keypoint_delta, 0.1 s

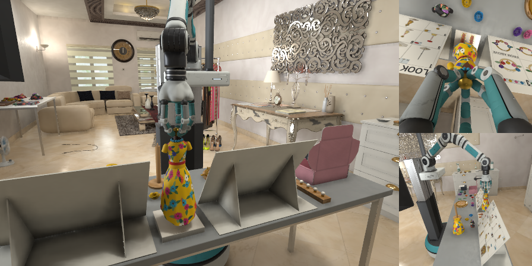R -68 163 677, 0 100 0, 94 0 -35, 20, tips 0 -19 146, 17 -6 146, 10 15 146, -10 15 146, -17 -6 146. Base. Camera 493, 0 24 97, 100 -1 0

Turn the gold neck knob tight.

R500500500520500504480500495t500513493i482508489m489484489r510483489l517505490 B500500500
